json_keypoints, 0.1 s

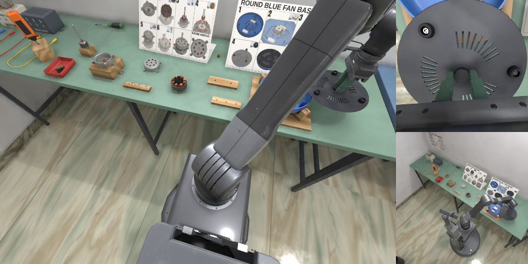R 513 -384 958, 0 -1 -100, 100 -1 0, 27. Base. Camera -103 16 1432, 50 14 -86, 26 -97 0
{"arm": {"points": [513.6, -383.4, 1078.4, 489.8, -384.2, 958.4, 536.8, -384.5, 958.3]}, "base": [0.0, 0.0, 0.000]}

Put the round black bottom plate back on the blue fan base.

{"arm": {"points": [513.8, -335.3, 1079.5, 503.3, -335.7, 959.5, 523.5, -335.8, 959.4]}}
